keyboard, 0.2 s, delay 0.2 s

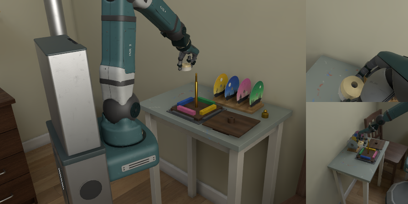R 127 380 1278, -19 92 33, 86 0 51, 30, tips 15 15 124, 15 76 125, 6 44 63. Base. Camera 565, -2 39 92, 100 6 0

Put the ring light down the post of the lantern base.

> d11 r1 s28 e3 x15
